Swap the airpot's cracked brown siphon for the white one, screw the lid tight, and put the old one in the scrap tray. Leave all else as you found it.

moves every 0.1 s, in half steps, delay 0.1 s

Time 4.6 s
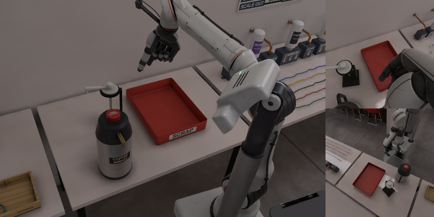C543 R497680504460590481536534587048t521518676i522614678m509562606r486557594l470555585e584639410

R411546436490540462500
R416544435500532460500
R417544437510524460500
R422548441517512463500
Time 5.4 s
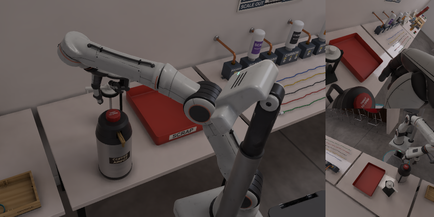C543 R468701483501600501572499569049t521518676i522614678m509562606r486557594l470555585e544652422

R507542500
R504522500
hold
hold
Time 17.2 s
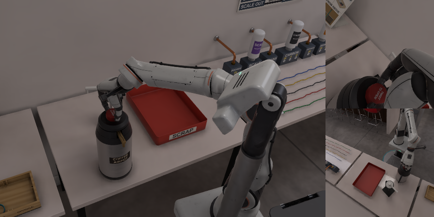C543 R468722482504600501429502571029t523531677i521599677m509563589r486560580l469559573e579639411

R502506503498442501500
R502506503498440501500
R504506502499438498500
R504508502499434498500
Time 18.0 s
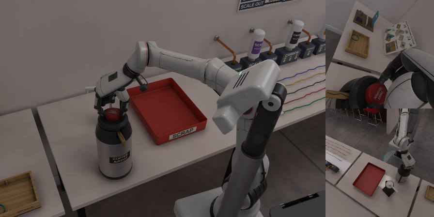C543 R468722481503600506402504482029t523531677i522599677m509564589r486561580l469559573e574641418

R502508503497430499500
R502508503499430498500
R502510503499430498500
R501508502499438498500
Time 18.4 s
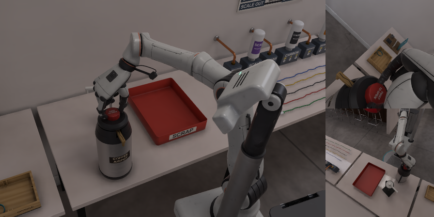C543 R469722481499600507423504436029t523531677i522599677m509564589r486561580l469559573e565645429

R501508502498452497500t500530492
R501510502498470497500
R501510502499486498500
hold
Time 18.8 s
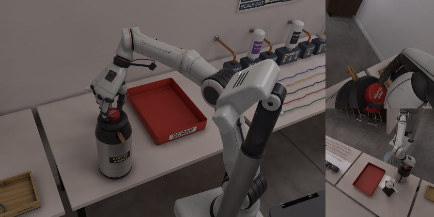C543 R469722482498600506446504416029t524532677i522599677m509564589r486561580l469559573e557649436

R498508501
hold
hold
R502498499500500500500t499528493i503475494
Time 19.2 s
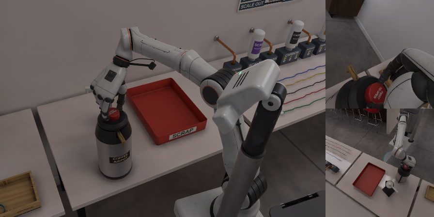C543 R469722482498600506446504416029t524532677i522599677m509564589r486561580l469559573e556650437

Rt499514498i501488498
R500498500500502500500t500499500i500499500
R500496500499516498500i500501500
R500494500497534499500t500499500i500502500
R503490501496554500500t499500500i500502500
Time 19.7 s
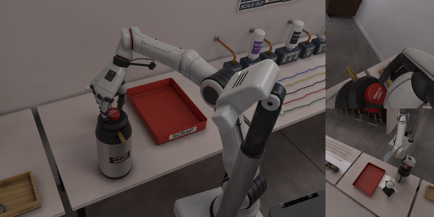C543 R469721482499600505442504418032t525529677i522600678m509564589r486561580l469559573e557649436

R503490498494570502500t500499500i500503500
R502492496495578503500t499495499i500506500m500498507r500498505l501498505
R502496499497580502500t498495499m500499508l500498504
R502496499498578501500i499504500m500499508r500496506l501497505
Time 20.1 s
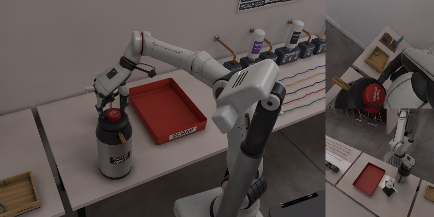C543 R468721482501600501411501454037t524526677i522605678m509563590r486560581l469558574e566644428

R503496498501572502500t498500500m500500508r500499507l501499506
R502496496504566502500m500499508
R502496496506560501500i500501500r500501505l500500505
R502498499504554500500m500500503r500500503
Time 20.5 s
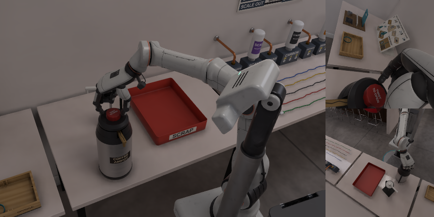C543 R468720482501600498400501508041t521523676i521608678m509562602r486557590l470556581e576640417

R502498499503550501500r500500503
R502498499503548501500
R502496499503548501500r500500501
R502498499502546499500
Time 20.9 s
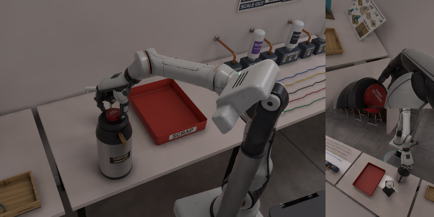C543 R468720482500600499411501546041t521524676i521609678m509562605r486557594l469556584e581639411

R502498499502550499500
R502498499503552498500
R502498499503554498500
R500500500502560496500
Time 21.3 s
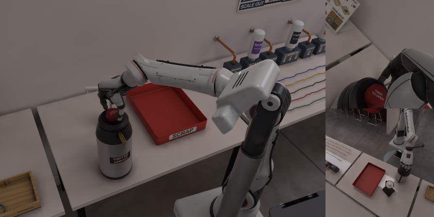C543 R468720482500600499434501575041t521524676i521609678m509562605r486557594l469556584e582639409

R501498502502570496500
R501500502502576496500
R501500502502578496500
R501500502501578497500
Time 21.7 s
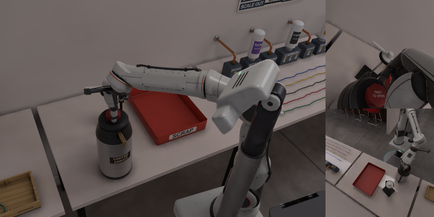C543 R468720482499600499479500598041t521524676i521609678m509562605r486557594l469556584e574640412

R503500501501578497500
R503502501500578496500
R503502501500578496500
R503504501500566496500
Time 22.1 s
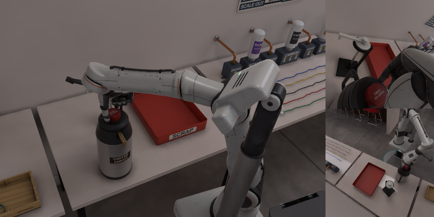C543 R468720483498600500538500593041t521524676i521609678m509562605r486557594l469556584e558644416

R503502501500546496500
R503502501498528497500
hold
hold
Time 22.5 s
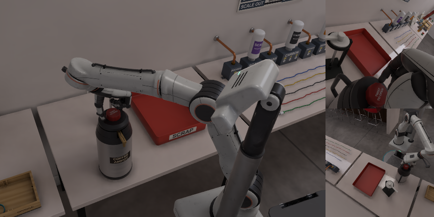C543 R468721483499600500569500573041t521524676i521609678m509562605r486557594l469556584e546650421

R503498498500500500500
hold
hold
R503498501500504500500t500506500i500495500
R504498500500508500500
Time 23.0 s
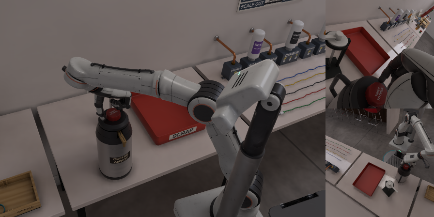C543 R468721483500600500570500572041t521524676i521609678m509562605r486557594l469556584e546650421

R504498500
Rt500504500i500496500
R503498501t500504500i500496500
R503500501500496500500i500496500
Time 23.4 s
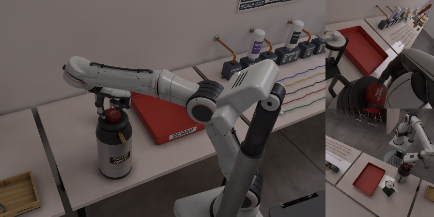C543 R468721483500600500572500569032t521530676i521604678m509562605r486557594l469556584e545651421

R502500499500482500500t500503500
R502500499500464500500t501514497i501486497m500500497r500500497l501500498
R503500498500442500500t502524494i503476494m500499495r500500496l501501496
R503500498501426502500t502527493i504473493r500500496
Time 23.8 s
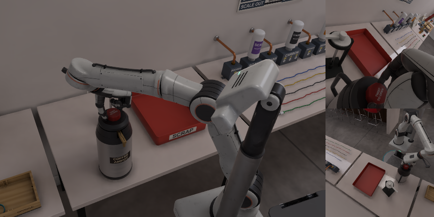C543 R468721483501600500562500578029t522532676i521602678m509562604r486557593l470556584e548649420

R502498496499418503500t501528493i504473493m500500495r500500496l501501496
R503498498500416504500t501528493m500500495r500500496l501501497
R503498498500414504500m500500496r500500496l501501497
R503498498500416504500m500500496r500501496l500501497
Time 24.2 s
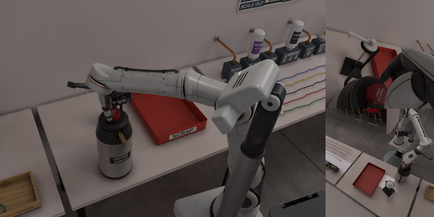C543 R468721483501600499508501600027t522532676i522600677m509562597r486557588l470557578e565642414

R503498498500422504500m500500496r500501496l500500497
R503498498500430504500m500500496r499501496l500501497
R504498500500434504500m500501497r499501496l500501497
R503496501499442506500
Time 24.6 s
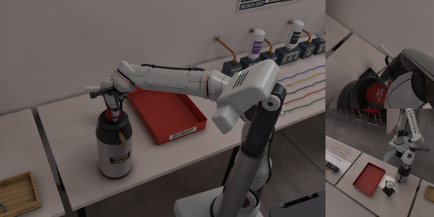C543 R468721482502600500451501587027t522532676i522600677m509562592r486558583l470558575e578639410

R503496501498448504500m500502498r500502498l500501499
R504496502499448503500
R502496503500450504500
R502496503499450503500
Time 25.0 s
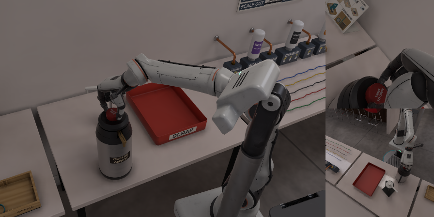C543 R468721481502600500420501560028t522532676i522600677m509564589r486560580l469560572e581639410

R502496503499450503500
R502496503498450504500
R501496502498448504500
R501496502498444504500
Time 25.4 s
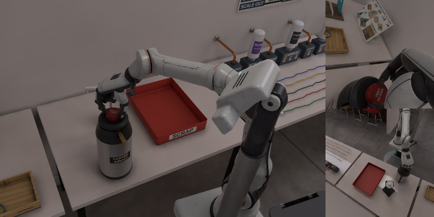C543 R469721481501600501403501526028t522532676i522600677m509564589r486560580l469560572e579639413

R501496502499440503500
R502496503499436503500
R501496502497428502500
R501496502497422502500
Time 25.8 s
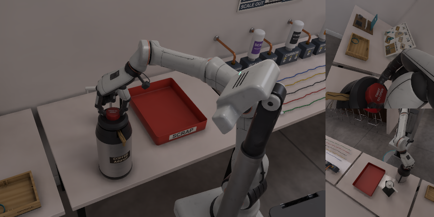C543 R469721481501600502402501482028t522532676i522600678m509564589r486560580l469560572e573641421

R501496502497420502500
R501492502496438500500
R501490502497460499500
R502490499497478499500
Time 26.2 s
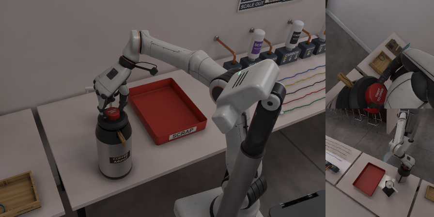C543 R469721482500600501425501434028t522532676i522600678m509564589r486560580l469560572e562647433

hold
hold
hold
R503474501
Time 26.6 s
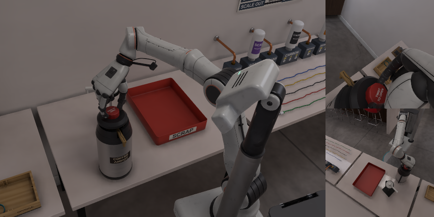C543 R469720482500600500432500427028t521532676i522600678m509564589r486560580l469560572e559649436

R498450501502502499500
R478442507507514493500
R455456515513530487500
R430476524518548484500
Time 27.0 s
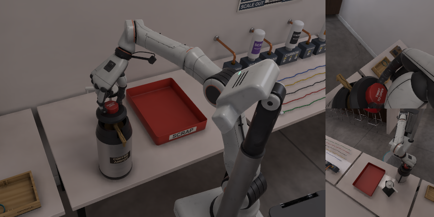C543 R467712483502600502429503430028t521532676i522600678m509564589r486560580l469560572e558649436

R415492531522560486500
R409502532521568491500
R412508530515572497500
R418516528511574502500
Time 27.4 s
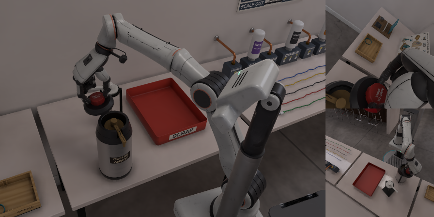C543 R450709490518598510408520467028t521532676i522600678m509564589r486560580l469560572e549653436

R426526529508574505500
R435538525504574507500
R446550523502574506500
R456566521500576504500
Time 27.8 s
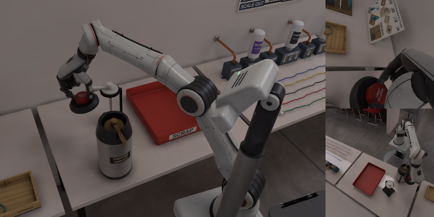C543 R434715495522598502405521522028t521533676i522600678m509564589r486560580l469560572e539659437

R466578522500578504500t504529492r499501499
R479588518502574503500
R487594518504572502500
R493604514508572502500
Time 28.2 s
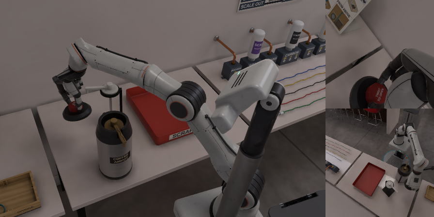C543 R426732499517598489431520570028t522533676i522600678m509564589r485561579l469560572e532665437

R496610512511570502500
R500616507514566503500
R502622506519564504500
R500624500522552505500
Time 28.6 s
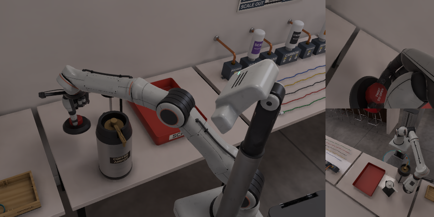C543 R423755503507599488476514596028t522533676i522600678m509564589r485561579l469560572e524672436

R500624496520538506500
R500612496515524505500
R502588496
R503564498
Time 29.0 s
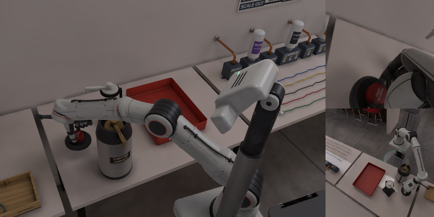C543 R422781503500600499506501600028t522533676i522600678m509564589r485561579l469560572e516683435

R504548500
R504536500
R504528500
R503518498
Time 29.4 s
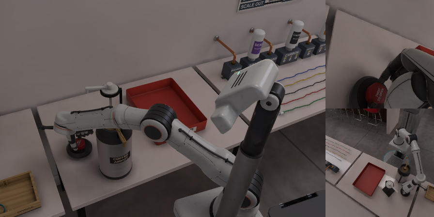C543 R422793503500600500506500600028t522533676i522600678m509564589r485561579l469560572e513688436

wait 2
R503500498t502525494i503476494
R503496498t501512498i501489498
R502494499t500499500i500501500
R502490499
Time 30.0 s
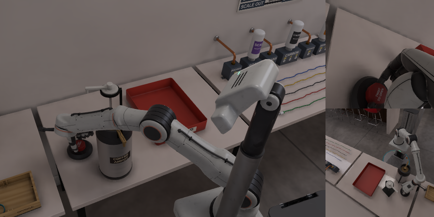C543 R422795503500600500506500600029t522532676i522601678m509564589r485561579l469560572e513688436

R502474499t500499500i500501500
R502452499t500498500i500501500
R504432500t500496500i500503500
R504420500497498502500t500493500i500505500m500498507r500500504l501497504
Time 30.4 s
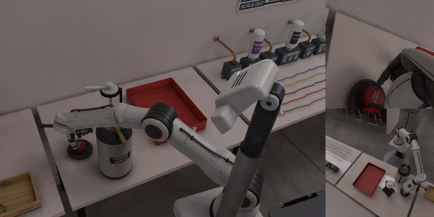C543 R422788503500600500506500600032t522530676i522603678m509564589r485561579l469560572e514686435

R506396506485494507500i500505500m500499508r500498505l500498504
R510380512474488512500m500500508r500497510l501497507
R517370515470478519500m500500508r500499506l501499504
R524370511466470524500m500499507r500500505
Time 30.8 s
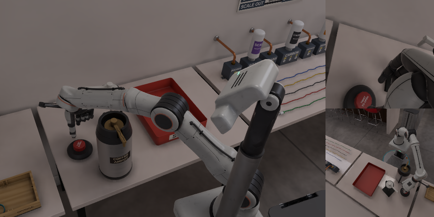C543 R423766504494599488499512599040t522524676i522608678m509563598r486558588l469556579e521676436

R536374508470464527500m499499505r500500503l501500502
R546378506475460528500m499500503r500500503l500500502
R558386501482456528500r500500503l500500502
R567398497487452525500m500500501r500499502l500500503
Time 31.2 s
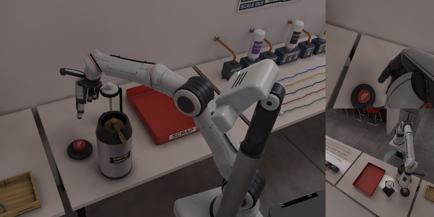C543 R431739504483592465468528590040t522524676i522609678m508562605r486558592l469556582e538661439

R577414491492450521500
R581424486496448519500r500499501
R585434481500446519500l501499501
R583444478502446518500
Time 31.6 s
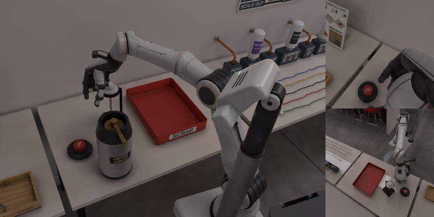C543 R447721502485589456433524570040t522524676i522609678m508562606r486557594l469556584e554651438

R582450476505446518500
R582456476509444521500
R574470474510446522500
R560490471509454521500
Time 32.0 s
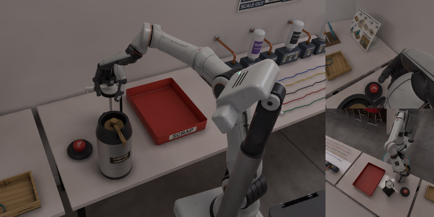C543 R464712497490590458408508538040t522524676i522609678m508562606r486557594l470555585e565646434

R533522470505472511500
R509546470
R497552473
R497538481
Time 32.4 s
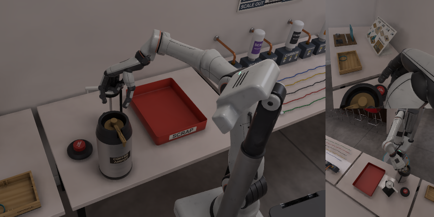C543 R470718491491591459403500522040t522524676i522609678m508562606r486557594l470555585e569644432

R501518490
hold
hold
R506504494t500503500i500498500
R507512488500498500500t500506500i500496500
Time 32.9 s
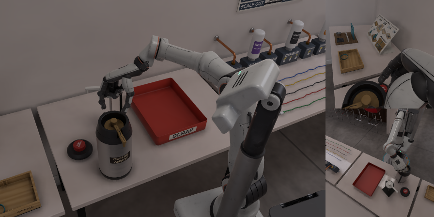C543 R469722489491591459402500522040t522524676i522609678m508562606r486557594l470555585e568644432

R506516487i500496500
R503518486500498500500t500505500i500496500
R503518486t499504500i499496500
R505520485500498500500i499496500
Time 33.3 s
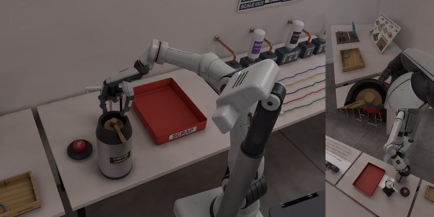C543 R470725487492591459402500521032t522530676i522605678m509562605r486557594l470555585e569644431

R503520486t500503500i500496500
R501522487t500503500i500495500
R501520490t500503500i500495500
R501516490t500503500i500495500
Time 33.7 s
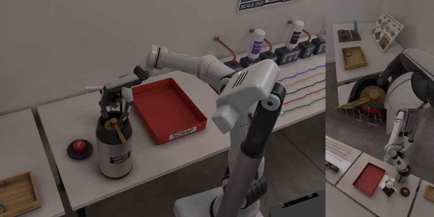C543 R470730484492591459402501520026t521533676i522601678m509561605r486557594l470555585e568644431

R502512492t500503500i500495500
R503506493t500504500i499495500
R503502498i499495500
Rt500504500i500495500
